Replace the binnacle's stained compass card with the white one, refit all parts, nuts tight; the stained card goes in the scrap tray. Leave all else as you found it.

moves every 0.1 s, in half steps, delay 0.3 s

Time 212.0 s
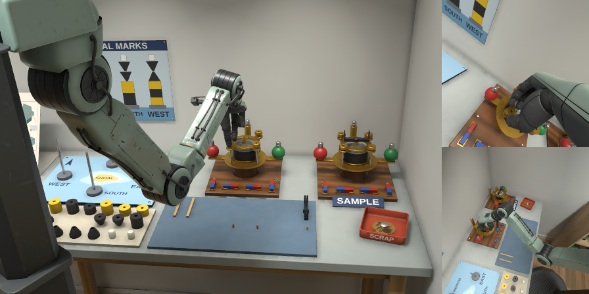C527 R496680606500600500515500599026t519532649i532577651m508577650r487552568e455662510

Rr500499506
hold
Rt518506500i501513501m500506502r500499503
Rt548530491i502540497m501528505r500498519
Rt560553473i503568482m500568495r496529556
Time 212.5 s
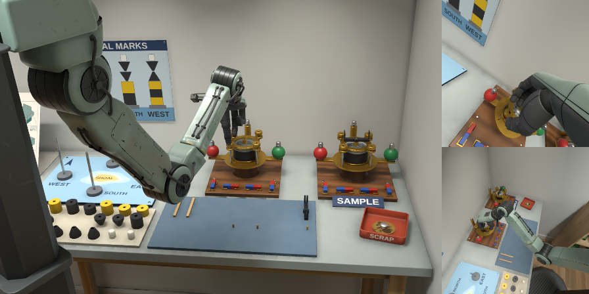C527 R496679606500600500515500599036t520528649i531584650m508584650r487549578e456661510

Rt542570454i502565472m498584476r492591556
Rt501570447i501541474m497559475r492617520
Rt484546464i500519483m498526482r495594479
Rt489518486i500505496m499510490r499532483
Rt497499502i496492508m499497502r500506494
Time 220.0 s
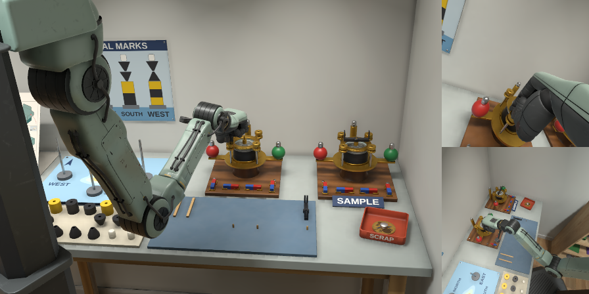C527 R497685609507594534547467582000t527553596i523561650m508552590r487548580e443672492

R476500472
R482500487i500497499
R493500497i500496499
hold
hold
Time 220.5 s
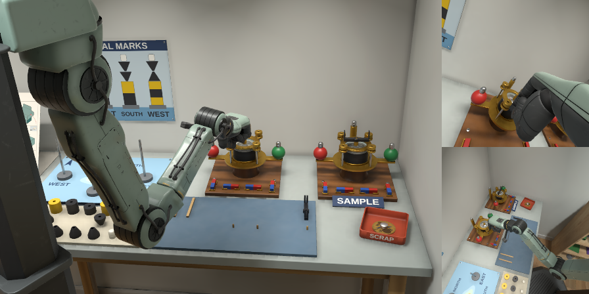C527 R497685599507594534547467582000t527553596i523560650m508552590r487548580e441674486

hold
hold
hold
R484500509
R469500520
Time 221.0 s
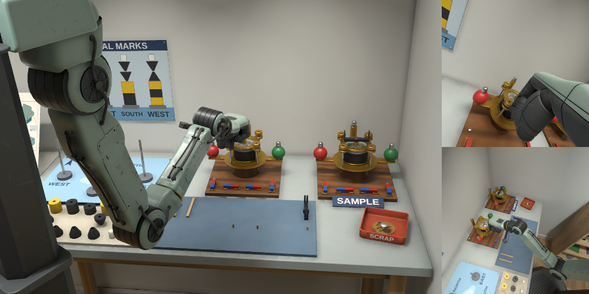C527 R497685599507594534547467582000t527553596i523557649m508552590r487548580e441675485

R471500538i500502501
R487502551i499503501
R514502542i499506502
R536502522i499507502
R541500498i499506502
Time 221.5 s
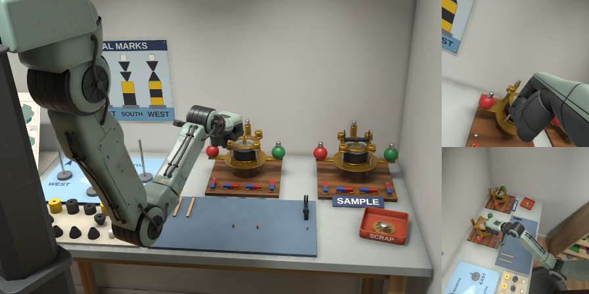C527 R491685606507594534547467582000t527552597i524552647m508552590r487548580e440674489

R535500481i499505501
R525500467
R513500460i500499500
R493502461
R473500470i500497499
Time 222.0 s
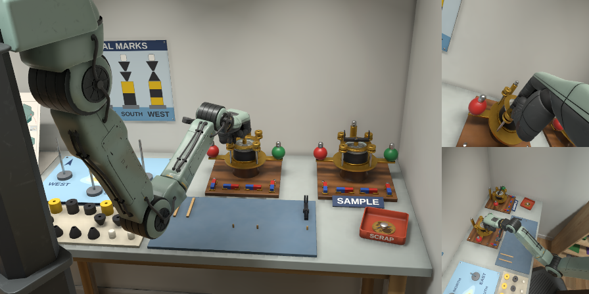C527 R500685606507594534547467582000t527553596i522562650m508552590r487548580e444673491

R463500490i500497499
R458500514i500498499
R463502542i500497499
R480502559i500499500
R495502552
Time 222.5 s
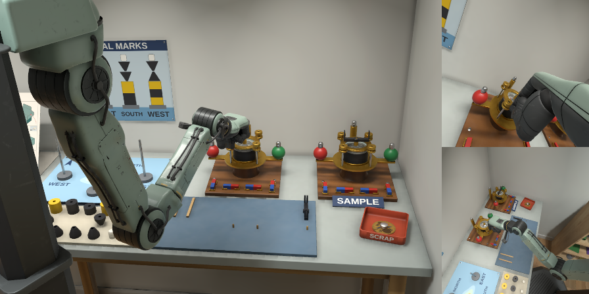C527 R494685600508594534548467581000t527553596i523556648m508552590r487548580e440675486

R506498534i500502501
R511476517i500502501
R512458513
R531468531
R551494551
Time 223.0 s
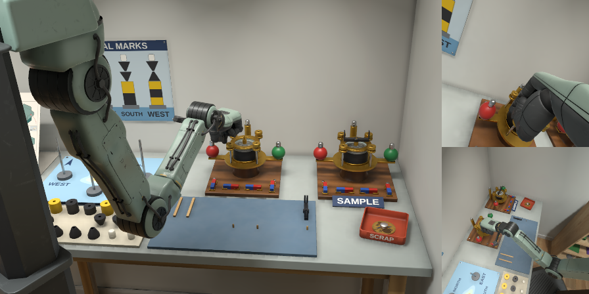C527 R493683611507594534547467582000t527553596i524557649m508552590r487548580e442672494

R545520540
R520534516
R504524501
hold
hold
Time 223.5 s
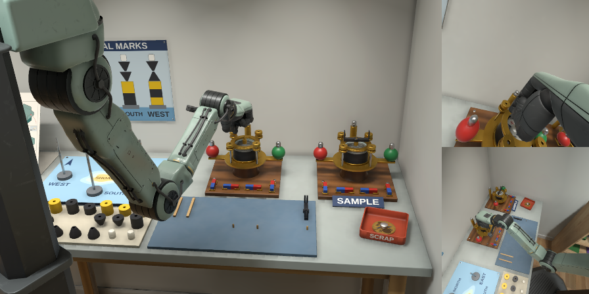C527 R502683620507594533547468582000t527553596i524557649m508552590r487548580e448668502

hold
hold
hold
R498498499
hold
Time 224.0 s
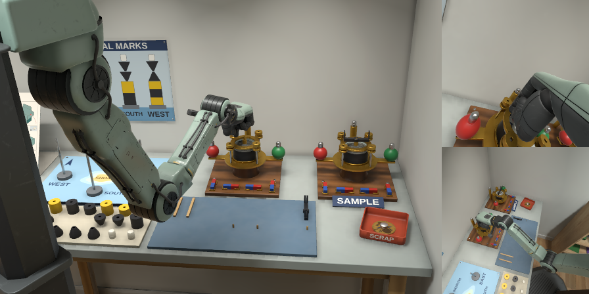C527 R502684620507594534547467582000t527553596i524557649m508552590r487548580e448668502

hold
hold
R479498509
R459498523
R464500540
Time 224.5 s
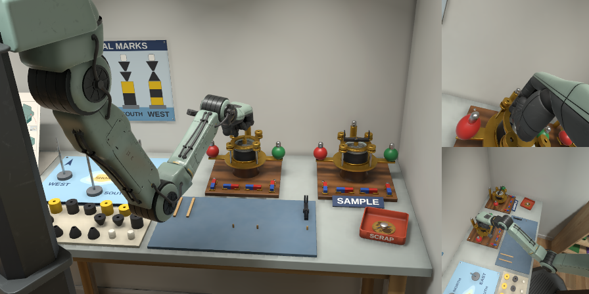C527 R501684620507594534547467582000t527553596i524557649m508552590r487548580e448668502

R484500554i499503501
R514502544i499505502
R537502520i499505502
R539500498
R535500481
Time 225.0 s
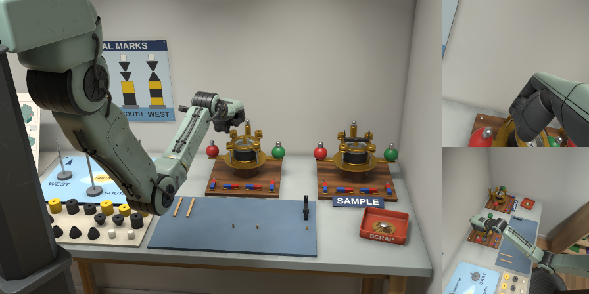C527 R496684629507594534547467582000t527553597i523557649m508552590r487548580e447665508

R523500468
R513500460i500498499
R493502461i500496499
R473502470i500496499
R461502490
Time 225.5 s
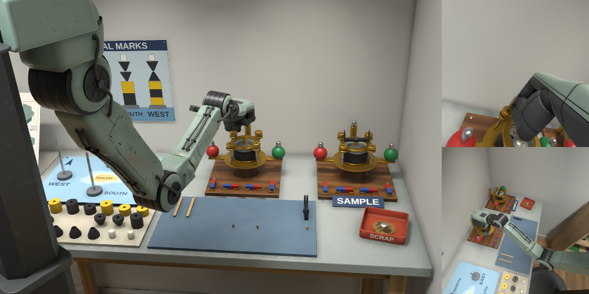C527 R503684626507594534547467582000t527553596i522562650m508552590r487548580e450665507

R461500513i500499500
R468502539
R488502553
R514502542i499504501
R537502520i499504501
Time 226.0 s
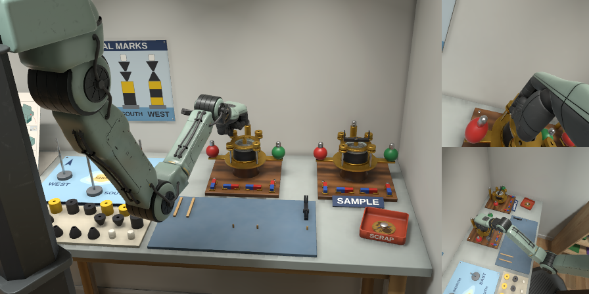C527 R496684622507594534547467582000t527553596i524555648m508552590r487548580e446668502

R539500498
R537500482i499504501
R529500464i499502501
R517502455
R491502460i500499500
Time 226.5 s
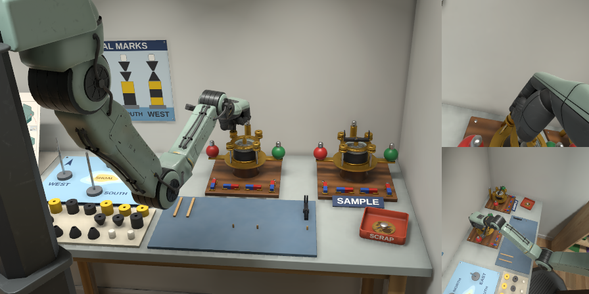C527 R500684630507594534547467582000t527553597i523560649m508552590r487548580e449664509

R472500472i500498499
R462502492i500498499
R460502515
R468502539i500499500
R487502553
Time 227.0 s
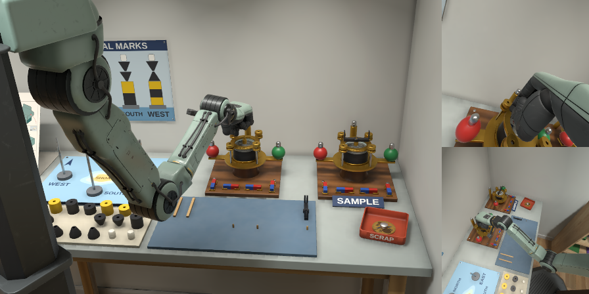C527 R500684620508594534547467581000t527553596i523557649m508552590r487548580e447668502

R514502542i499502501
R537502520i499505502
R539500498i499504501
R537500480
R528500466
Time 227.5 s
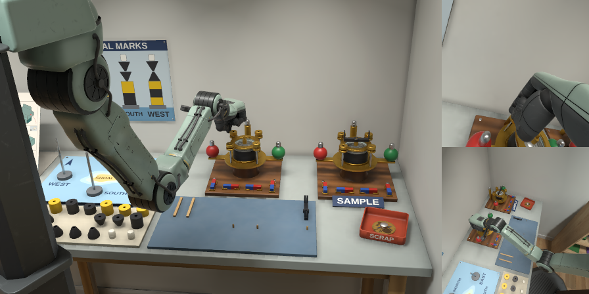C527 R497685630507594534547467582000t527553596i524554648m508552590r487548580e447665508

R516500457i500499500
R491502460
R470500472i500499500
R462502492i500498499
R462502516
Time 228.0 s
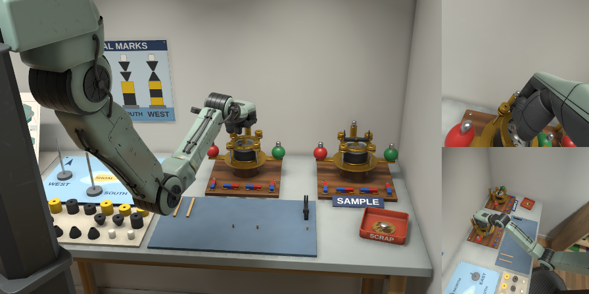C527 R504684623507594534547467582000t527553596i523559649m508552590r487548580e450666505

R470502540i500499500
R489500551i500499500
R515500540
R537500520i499504502
R539500498i499505502
